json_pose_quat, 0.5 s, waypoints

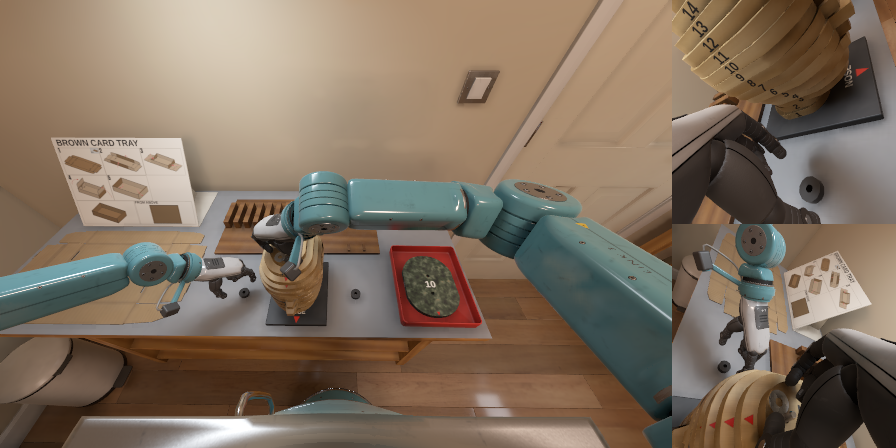R 386 117 221, 1 2 -100, 51 86 2, 20, tips 17 23 107, 17 71 108, 6 44 74. L 399 264 57, 0 0 -100, -58 82 0, 43, tips 15 -7 125, 15 -86 126, 6 -43 75. Base. Head 0 49. Camera 126 0 622, 66 0 -75, 0 -100 0
{"right": {"position": [0.386, 0.117, 0.221], "rotation": [0.002, 0.263, 0.965, 0.009], "gripper": 0.020, "thumb": [0.017, 0.023, 0.107], "index": [0.017, 0.071, 0.108], "middle": [0.006, 0.044, 0.074]}, "left": {"position": [0.399, 0.264, 0.057], "rotation": [0.001, 0.302, -0.953, 0.001], "gripper": 0.043, "thumb": [0.015, -0.007, 0.125], "index": [0.015, -0.086, 0.126], "middle": [0.006, -0.043, 0.075]}, "base": [0.000, 0.000, 0.000], "head": [0.000, 0.850]}

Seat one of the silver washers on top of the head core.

{"right": {"position": [0.386, 0.117, 0.219], "thumb": [0.017, 0.022, 0.107], "index": [0.017, 0.072, 0.108]}, "left": {"index": [0.015, -0.087, 0.126]}}
